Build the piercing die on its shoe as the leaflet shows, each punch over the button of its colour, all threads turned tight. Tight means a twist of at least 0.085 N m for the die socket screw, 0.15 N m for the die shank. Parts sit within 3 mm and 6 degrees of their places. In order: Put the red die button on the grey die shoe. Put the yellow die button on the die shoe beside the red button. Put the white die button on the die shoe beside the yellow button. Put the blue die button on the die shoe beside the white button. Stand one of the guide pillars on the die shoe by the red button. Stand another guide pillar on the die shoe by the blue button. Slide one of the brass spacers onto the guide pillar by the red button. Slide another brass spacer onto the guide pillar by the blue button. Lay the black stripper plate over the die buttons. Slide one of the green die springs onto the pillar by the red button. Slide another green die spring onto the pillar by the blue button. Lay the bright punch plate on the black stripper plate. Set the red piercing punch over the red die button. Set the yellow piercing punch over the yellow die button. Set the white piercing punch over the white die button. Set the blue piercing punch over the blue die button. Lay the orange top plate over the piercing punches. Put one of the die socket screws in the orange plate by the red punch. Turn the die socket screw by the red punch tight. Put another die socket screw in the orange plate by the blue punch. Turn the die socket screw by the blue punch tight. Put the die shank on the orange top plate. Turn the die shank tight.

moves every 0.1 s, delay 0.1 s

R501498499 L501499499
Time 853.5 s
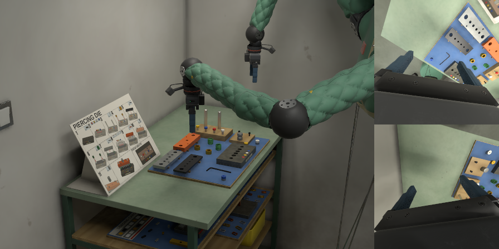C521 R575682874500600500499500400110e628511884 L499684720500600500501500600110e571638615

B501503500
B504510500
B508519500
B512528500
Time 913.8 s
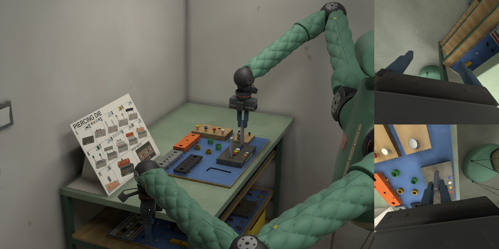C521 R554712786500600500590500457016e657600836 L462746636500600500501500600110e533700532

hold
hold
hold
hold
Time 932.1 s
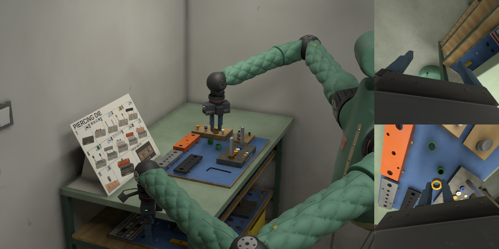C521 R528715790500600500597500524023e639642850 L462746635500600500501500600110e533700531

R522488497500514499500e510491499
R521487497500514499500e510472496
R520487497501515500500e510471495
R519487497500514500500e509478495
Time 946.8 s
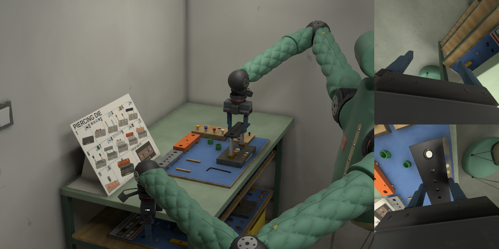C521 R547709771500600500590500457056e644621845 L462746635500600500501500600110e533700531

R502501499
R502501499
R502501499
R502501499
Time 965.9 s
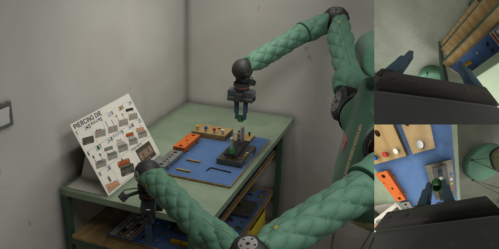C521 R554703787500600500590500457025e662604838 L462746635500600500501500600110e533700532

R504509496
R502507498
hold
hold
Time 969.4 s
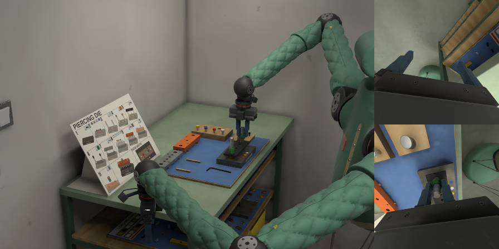C521 R554723786500600500590500457025e654614842 L462746636500600500501500600110e533700532

R502502499
hold
hold
hold
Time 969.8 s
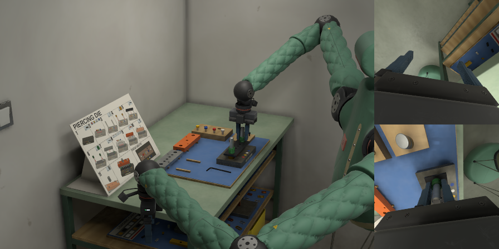C521 R554725786500600500590500457025e653615843 L462746635500600500501500600110e533700531

R501499500500500500512
hold
R501498499
hold
hold
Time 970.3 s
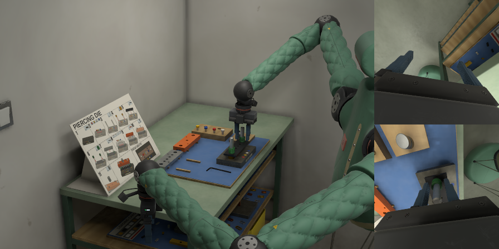C521 R554725786500600500590500457037e653615843 L462746635500600500501500600110e533700532

hold
R501493499
R501486499
R501475499
R501466499e505489495
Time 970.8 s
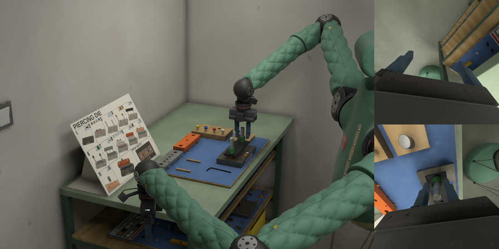C521 R554722786500600500590500457037e654613842 L462746636500600500501500600110e533700532

R497462498e503490496
R491464496500500500504e495499500
R480478493e479515507
R471494490e463529512
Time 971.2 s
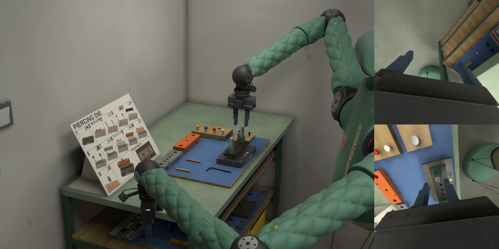C521 R550707784500600500590500457040e655609840 L462746635500600500501500600110e533700532

R468503489500500500506e459540516
R473503490e464541514
R479503491
R480503491
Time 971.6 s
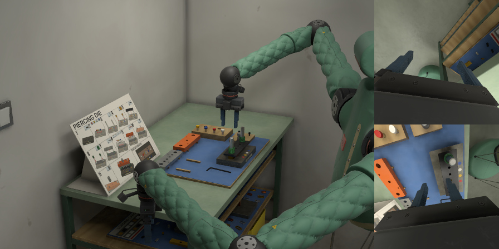C521 R537709781500600500590500457046e642623845 L462747636500600500501500600110e533700532

R478502490500500501505e462480489
R473504489e454455477
R467505488e446445468
R464507486500500500506e445461470
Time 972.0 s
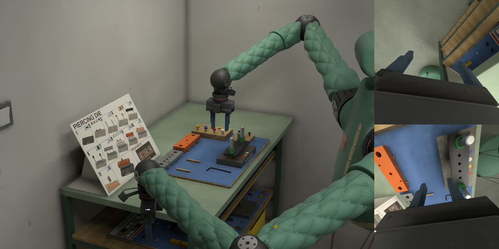C521 R525711777500600501590500457051e626608838 L462746635500600500501500600110e533700531

R460508485e442478473
R455510484499500501505e439487473
R452509483
R450509482500500501505
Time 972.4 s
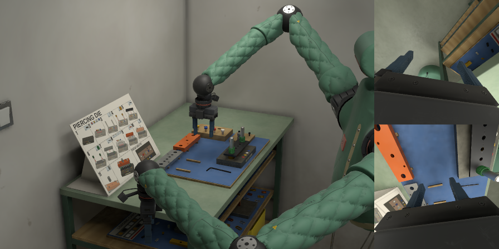C521 R509715771501600500590500457062e609601830 L462746636500600500501500600110e533700532

R449509482
R451510482500500501505
R453511483
R456513484
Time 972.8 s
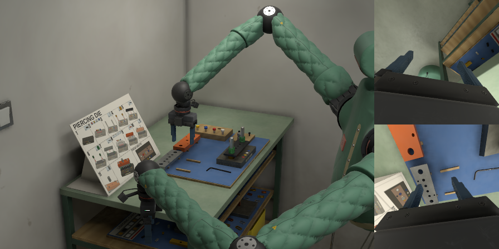C521 R485721763501600500590500457072e582601816 L462746635500600500501500600110e533700531

R468518488
R481521493
R492518497
R498511499
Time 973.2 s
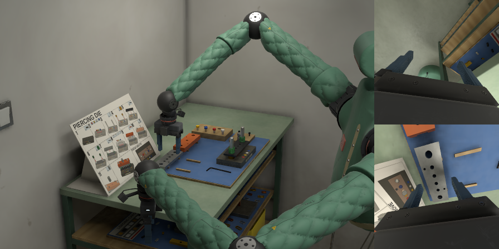C521 R475729760500600500590500457072e570605810 L462746636500600500501500600110e533700531

R501505500
hold
hold
hold
hold
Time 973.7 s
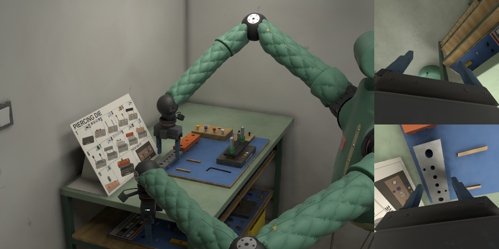C521 R475731760500600500590500457072e570606810 L462746635500600500501500600110e533700531

R501501500
R501504500
R501509500e487508493
R501513500e485510493
R501511499e486511494
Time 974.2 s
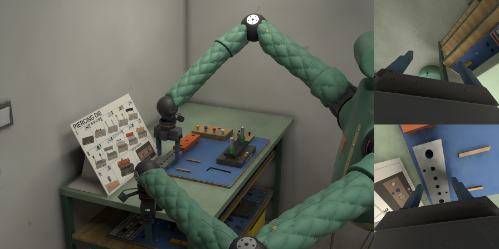C521 R475735761500600500590500457072e568607809 L462746635500600500501500600110e533700531

R501507499e488509495
R501502499
hold
hold
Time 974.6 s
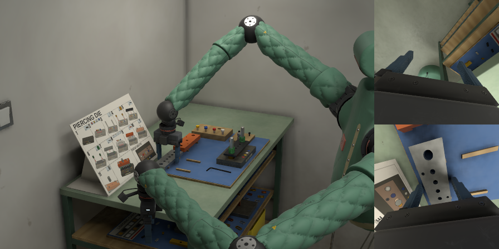C521 R475738761500600500590500457072e567608809 L462746636500600500501500600110e533700531

R501498499500499500460
R501498499500499500460
R501498500500500500460
R501498500500501500460
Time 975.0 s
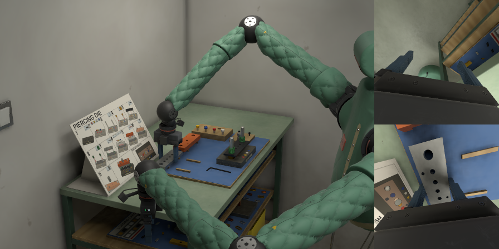C521 R475738761500600500591500458056e567608809 L462746635500600500501500600110e533700531

R501498500500500500490
R501498500500500500490
R501498499500500500490
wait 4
R501493500
R503487500
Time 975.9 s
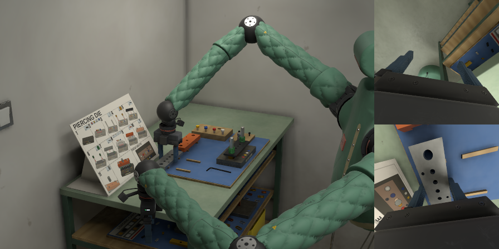C521 R475738761500600500590500457056e567608809 L462746635500600500501500600110e533700531

R508476500
R516467501
R531465503
R544470506
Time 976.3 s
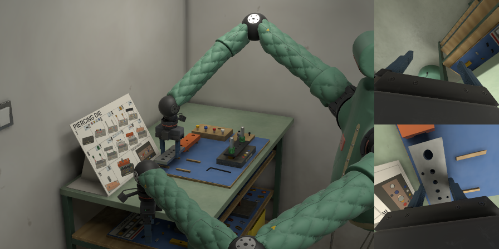C521 R479729761500600500590500457056e577603814 L462746636500600500501500600110e533700531

R550475507e533491517
R550478507e534492516
R550478507
R552478508
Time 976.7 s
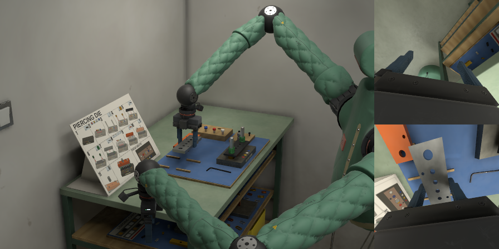C521 R500720764500600500591500457056e596599823 L462746636500600500501500600110e533700531

R552478507
R552478507
R549479507e541505516
R546480507e540506514
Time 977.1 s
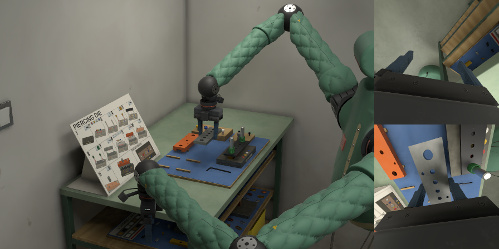C521 R521712767499600500591500458056e619601833 L462746636500600500501500600110e533700531

R541481505e537510513
R536484505e533527518
R534485505e532535520
R530491505e525527514
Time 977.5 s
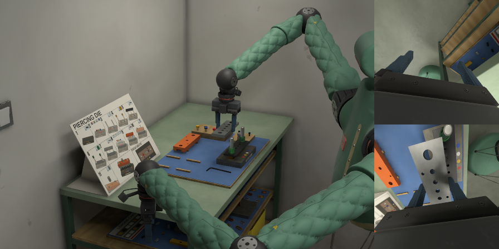C521 R538706769500600500591500458056e638612841 L462746635500600500501500600110e533700531

R527498504e519514507
R518503502
R509506500
R503504500
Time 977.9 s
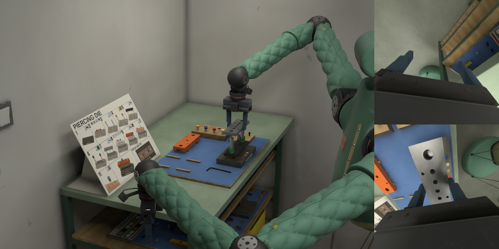C521 R547707771500600500591500458056e644616843 L462746635500600500501500600110e534700531

hold
hold
hold
hold
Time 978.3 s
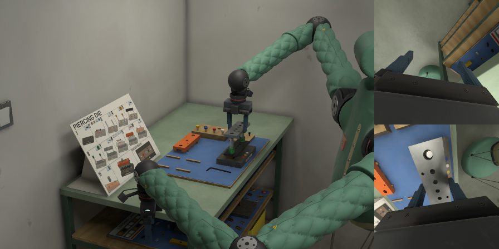C521 R547709771500600500590500457056e644616843 L462747636500600500501500600110e533700531

hold
hold
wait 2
R502497499
R501499499
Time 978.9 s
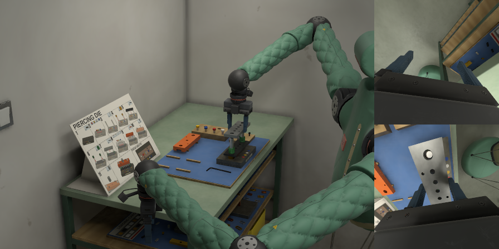C521 R547709771500600500591500457056e644616843 L462746636500600500501500600110e533700531

R501500499
R501500499
R502500499
R502501499
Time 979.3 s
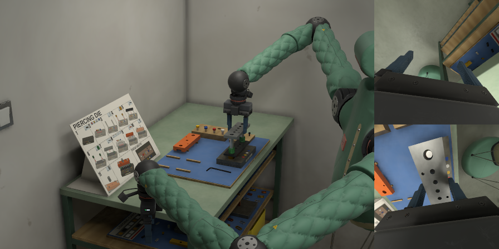C521 R547711771500600500591500458056e643617843 L462746635500600500501500600110e533700531

hold
hold
R502496500
hold
hold
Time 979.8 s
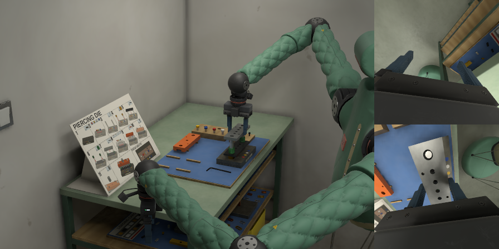C521 R547712771500600500591500457056e643617844 L462746635500600500501500600110e533700531

R501501499
R501507499
R501514500
R502516500
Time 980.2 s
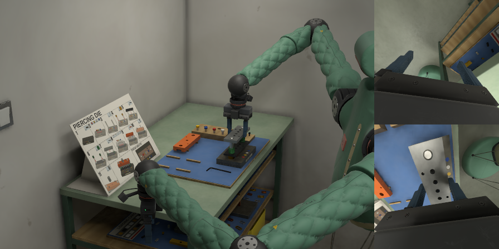C521 R547716771500600500590500457056e641619844 L462746635500600500501500600110e533700531

R502514499
R502506499
R502500499
hold
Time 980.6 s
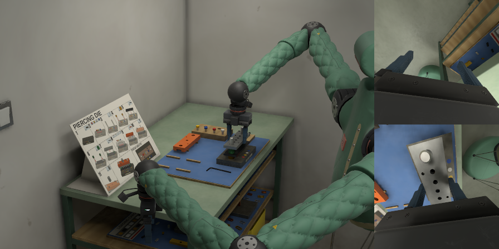C521 R547721771500600500591500457056e640622845 L462746636500600500501500600110e533700531

hold
hold
R501499500500501500510
hold
hold
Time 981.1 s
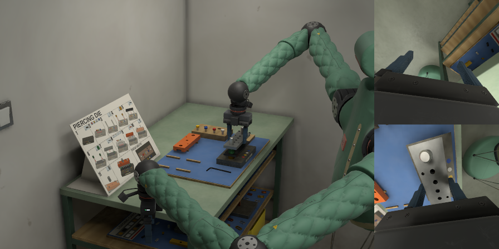C521 R547721771500600500590500457056e640622845 L462746635500600500501500600110e533700531

hold
hold
hold
hold
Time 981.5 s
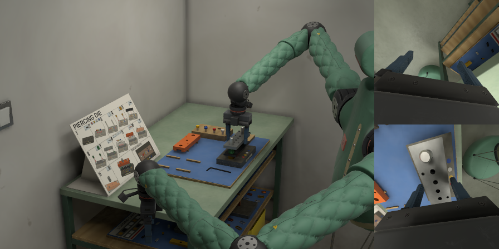C521 R547722771500600500590500457066e640622845 L462746635500600500501500600110e533700532

hold
hold
hold
R502497500
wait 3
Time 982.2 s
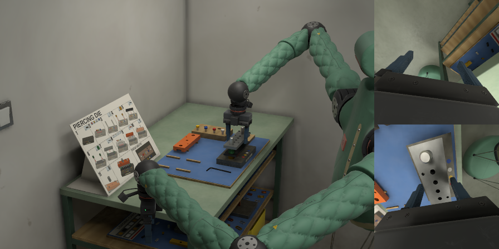C521 R547721771500600500590500457066e640622845 L462746635500600500501500600110e533700532

R502493500
R502487500
R502476499
R501467500
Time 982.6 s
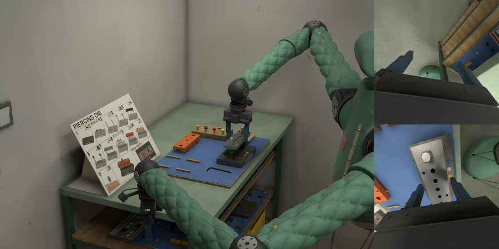C521 R547718771500600500590500457066e641621845 L462746636500600500501500600110e533700532

R498466507
R494471517500499500492e508490497
R489484532e507496499
R485497542500500500485e504504502
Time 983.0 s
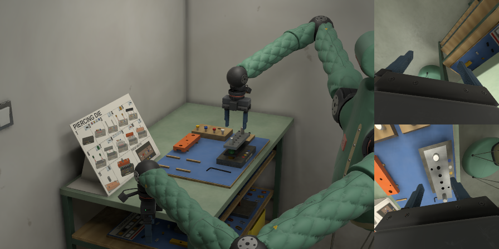C521 R544706778500600500591500457065e648615843 L462746635500600500501500600110e533700532

R482504548e501509503
R481506550501500500493e497511504
R482506549e493513504
R481506550501500500493e492513505
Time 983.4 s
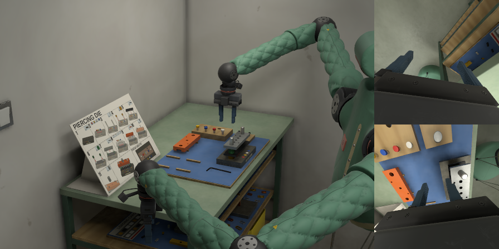C521 R536708799500600500590500457044e650617844 L462746636500600500501500600110e533700532

R481506550
R482506548501500501495
R484510544
R487515537
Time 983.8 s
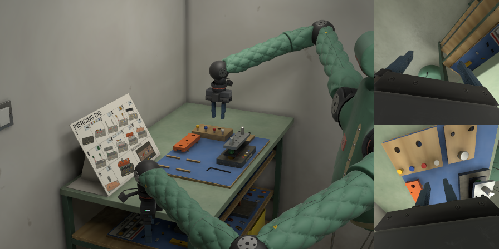C521 R528712820500600500590500457032e648622846 L462746636500600500501500600110e533700531

R492521523
R497524510e487523506
R500520503e490520505
R501513500e491517504
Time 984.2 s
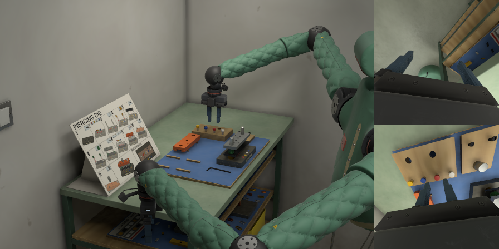C521 R526722827500600500590500457032e646628847 L462746636500600500501500600110e533700531

R502506499
hold
hold
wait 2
R503503499
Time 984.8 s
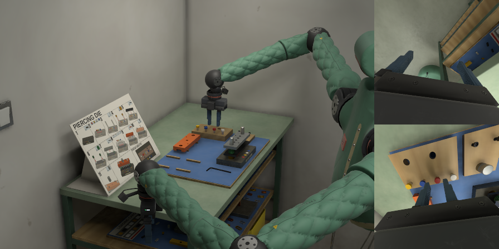C521 R526724827500600500590500457032e645629847 L462746635500600500501500600110e533700531

R505508500
R504510500
R502509499500500500500
R502506499
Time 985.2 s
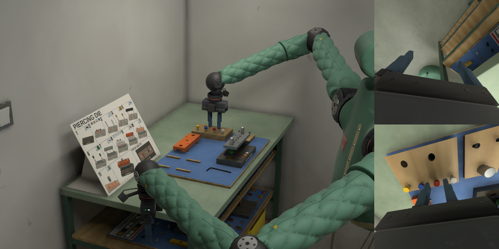C521 R527728827500600500590500457032e645631848 L462746635500600500501500600110e533700531

hold
hold
R502497499500500500468
hold
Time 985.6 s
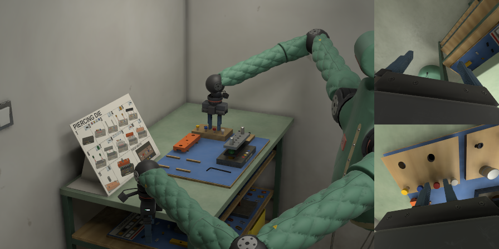C521 R527729827500600500590500457032e645631848 L462746636500600500501500600110e533700531

hold
hold
hold
hold
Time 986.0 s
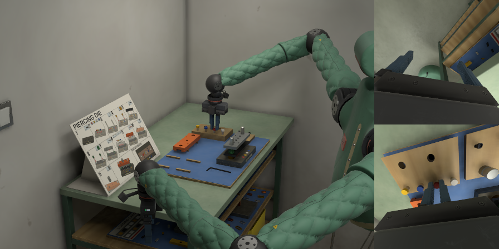C521 R527729827500600500590500457014e645631848 L462746635500600500501500600110e533700531

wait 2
R501493499
R501487499
R502477498
R502469496
R505465486e500490497
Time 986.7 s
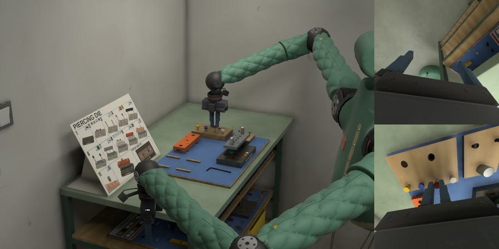C521 R527723827500600500590500457014e647627847 L462746636500600500501500600110e533700531

R508467474
R511474462
R514483454
R515488450e493499500
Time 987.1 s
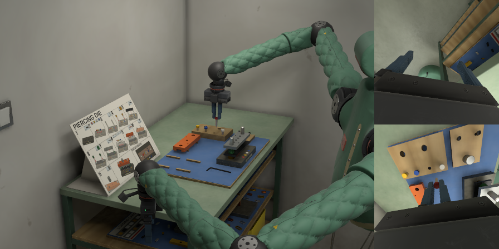C521 R530711815500600501590500457014e649620845 L462746635500600500501500600110e533700531

R515488449e491499500
R515488450e487500499
R515488449
R516488449
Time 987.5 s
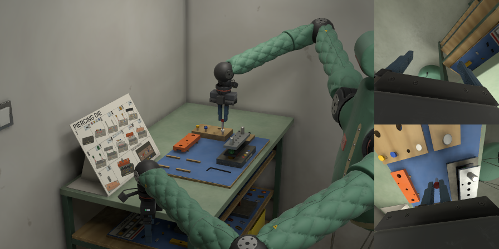C521 R535707793500600501590500457014e646617844 L462746635500600500501500600110e533700531

R515488450
R515488451e478489494
R514489454
R511497463
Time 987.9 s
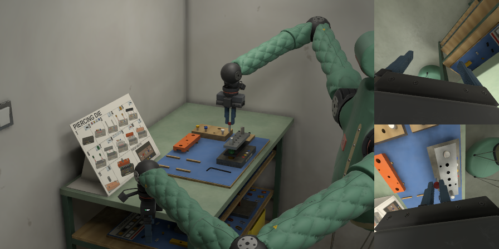C521 R541702773500600501590501457014e641613842 L462746636500600500501500600110e533700532

R508505473
R505509486
R503509495
R502505499
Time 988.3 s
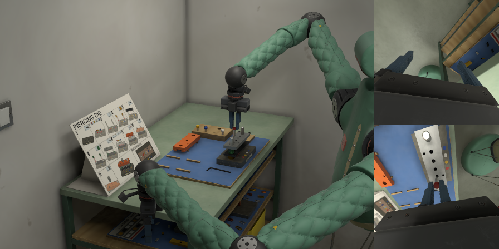C521 R543705763500600500590500457014e636612841 L462746635500600500501500600110e533700532

hold
R501498499
hold
hold
